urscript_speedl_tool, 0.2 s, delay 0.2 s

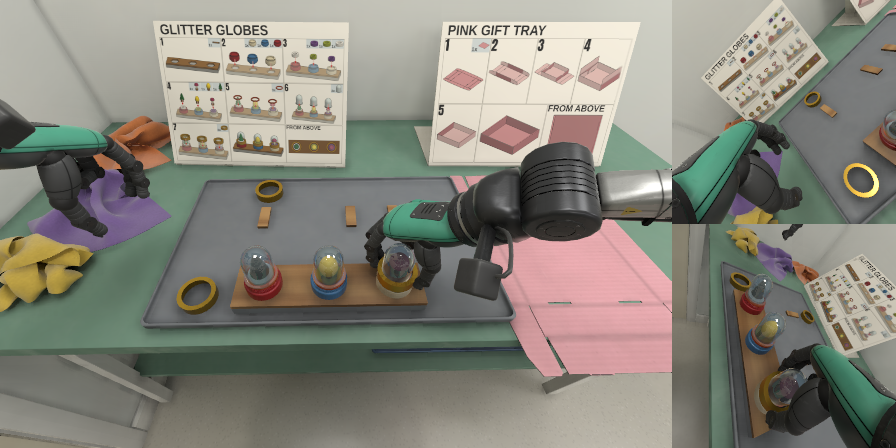R 90 347 230, -1 100 0, -78 -1 63, 52, tips 15 12 125, 24 79 126, 6 79 126, -10 40 66, -22 39 60. L -281 252 262, 0 100 0, -16 0 -99, 55, tips 15 -11 124, 24 -82 126, 6 -81 125, -10 -40 66, -21 -39 60. Base. Head 0 35. Camera 416, 0 74 68, 100 0 0

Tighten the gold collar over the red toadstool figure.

speedl(in_tool([0.000, -0.004, 0.001, 0.03, 0.00, 0.17]), a=5) # right
rq_move(159) # right
set_thumb([0.001, 0.038, -0.008]) # right
set_index([-0.001, -0.023, -0.001]) # right
set_middle([0.000, -0.020, -0.007]) # right
set_ring([0.000, 0.000, -0.005]) # right
set_little([0.000, 0.000, -0.005]) # right
speedl(in_tool([0.000, 0.000, 0.000, 0.00, 0.00, 0.00]), a=5) # left
rq_move(108) # left
set_thumb([0.000, 0.000, 0.000]) # left
set_index([0.000, 0.000, 0.000]) # left
set_middle([0.000, 0.000, 0.000]) # left
set_ring([0.000, 0.000, 0.000]) # left
set_little([0.000, 0.000, 0.000]) # left
set_base([0.000, 0.000, 0.00])
set_head([0.00, 0.00])
